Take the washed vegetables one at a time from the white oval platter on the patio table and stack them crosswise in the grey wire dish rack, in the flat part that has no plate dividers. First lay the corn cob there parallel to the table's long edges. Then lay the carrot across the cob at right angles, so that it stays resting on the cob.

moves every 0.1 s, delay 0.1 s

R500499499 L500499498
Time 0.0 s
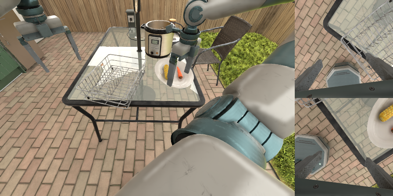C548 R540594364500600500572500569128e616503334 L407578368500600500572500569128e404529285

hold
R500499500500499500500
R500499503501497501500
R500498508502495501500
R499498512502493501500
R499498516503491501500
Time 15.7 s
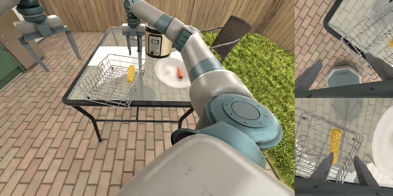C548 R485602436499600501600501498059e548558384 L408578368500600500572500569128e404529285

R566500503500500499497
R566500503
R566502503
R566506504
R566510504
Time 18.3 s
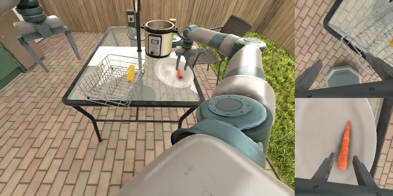C548 R567641442500600500600500498053e602563365 L407578368500600500572500569128e404529285

R500525499
R500514498
hold
R500501498
R500499499500500500463
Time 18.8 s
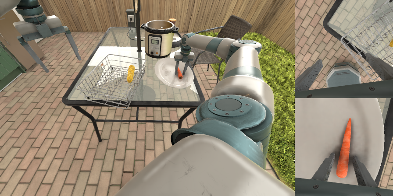C548 R567648442500600500600500497053e602564365 L407578368500600500572500569128e404529285

hold
hold
hold
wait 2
R500487498
R498474498500499500500
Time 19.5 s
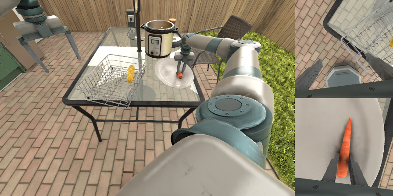C548 R567648442500600500600500497027e601564365 L407578368500600500572500569128e404529285

R489458499500495500500
R478449499500490500500
R465447499500484500500
R456451499500479500500
R450456499500477500500
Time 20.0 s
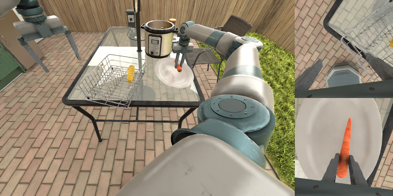C548 R557629443500600500599500514027e599562368 L407578368500600500572500569128e404529285

R449460500500476500500
R448466500500476500500
R449472500500476500500
R449479499500476500500e462497518
R450485499500476500500
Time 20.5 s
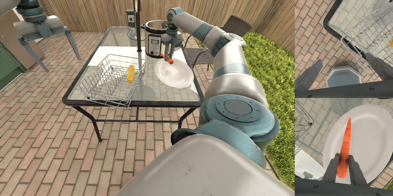C548 R537616443500600500590500544027e588561373 L407578368500600500572500569128e404529285

R450490499500476500500
R450493500501476500500
R450496500501476500500
R450498499501476500500
R450499499500476500500
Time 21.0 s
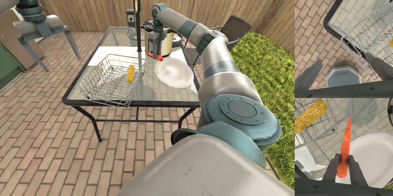C548 R514613444500600500566500576027e570561380 L408578368500600500572500569128e404529285

R450499499501476500500
R450499500501476500500
R450499500501476500500
R449500499500476500500
R448501499500476500500
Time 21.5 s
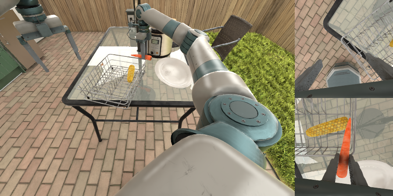C548 R493613444500600500535500594027e551561384 L408578368500600500572500569128e404529284

R448503499501477500500
R449504499501478500500
R457503499501482500500
R467502499501486500500
R481501499501492500500
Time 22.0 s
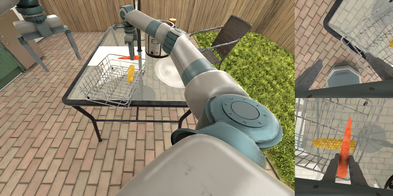C548 R474615444501600500507500600027e534560384 L408578368500600500572500569128e404529284

hold
hold
hold
hold
hold
R500508498e495500500
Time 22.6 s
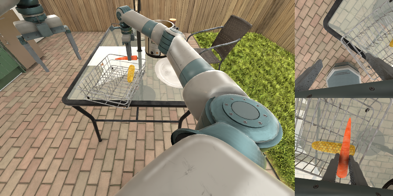C548 R471616445501600500502500600027e530560383 L408578368500600500572500569128e404529285

R500518499500499501500e496506500
R500527499
R500532499
R499529499
R500524498
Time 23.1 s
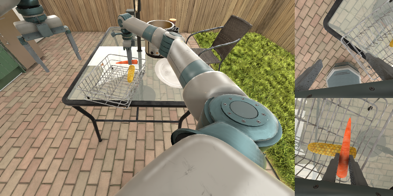C548 R471626445500600500501500600027e530563383 L408578368500600500572500569128e404529284

R500516498
R500513498
hold
hold
hold
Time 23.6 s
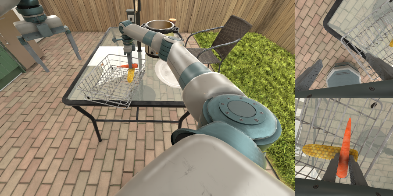C548 R470633445500600500501500600027e530568383 L408578368500600500572500569128e404529284

R501499498
hold
hold
R500498498
R500498498500500500519
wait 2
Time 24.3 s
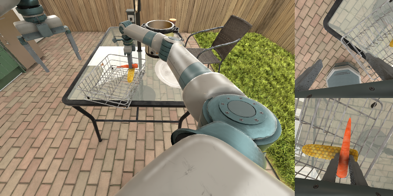C548 R471633445500600500501500600046e530568383 L408578368500600500572500569128e404529284

hold
hold
hold
R500497498
R500488498
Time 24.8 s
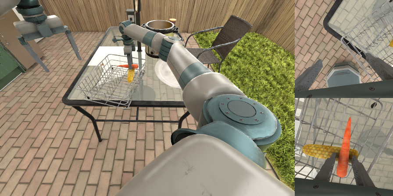C548 R471633445500600500501500600046e530568383 L408578368500600500572500569128e404529285

R500475498
R501458498
R501445497500500500508
R503437492
R505435486500500500515e505471502
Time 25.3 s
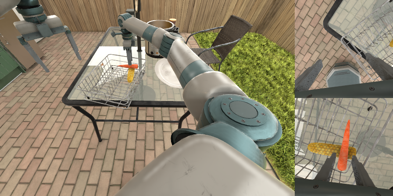C548 R471619445500600500501500600054e531560383 L408578368500600500572500569128e404529284

R509438478e514475502
R512445472500500500507e520478502
R512457473
R510469477
R506482485e505491501
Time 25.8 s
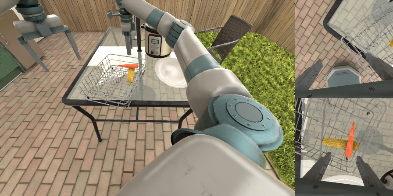C548 R474595436499600501501499600075e540551384 L408577368500600500572500569128e405529285

R502491492e500494500
hold
hold
hold
hold
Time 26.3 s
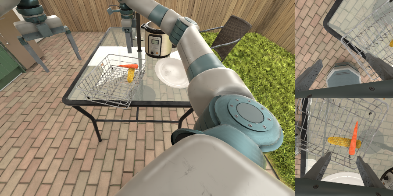C548 R475593433500600500501500600075e541550384 L408578368500600500572500569128e404529285

hold
hold
hold
hold
hold
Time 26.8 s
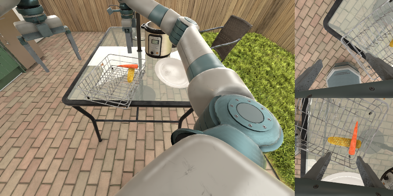C548 R475593433500600500501500600075e541550384 L408578368500600500572500569128e404529285

hold
hold
hold
hold
hold
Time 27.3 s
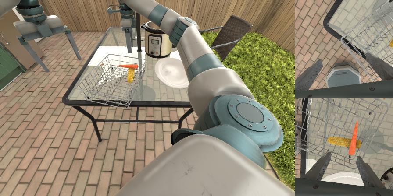C548 R475593433500600500501500600075e541550384 L408578368500600500572500569128e404529285

done
